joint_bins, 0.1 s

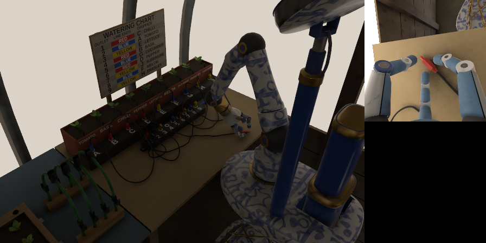R joints 25 33 14 128 -53 56 -18, 313 -196 28, -38 -49 -78, 48 62 -62, 35, tips 0 -26 146, 22 13 147, -21 12 147. Torso joints 489. Base. Camera -322 887 1037, 55 -57 -62, -73 -68 -1

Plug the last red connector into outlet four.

128 130 127 128 127 127 130 47 128 129 128 127 128 128 129 127 128 128 128 128 128
